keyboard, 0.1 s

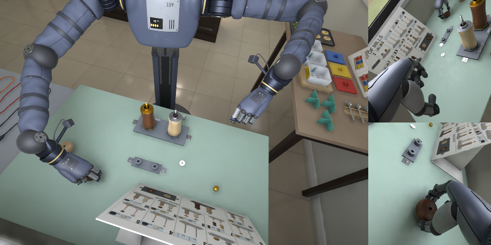R -298 693 212, 0 100 0, 91 0 -41, 48, tips 15 15 124, 24 78 125, 6 78 125, -10 40 61, -21 39 55. L 252 519 379, 0 100 0, 76 0 66, 25, tips 16 -19 107, 16 -75 107, 6 -43 74, -10 -41 66, -21 -39 60. Base. Camera 711, 7 83 55, 100 -9 0

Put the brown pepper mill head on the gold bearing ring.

R> r1 w1 x15
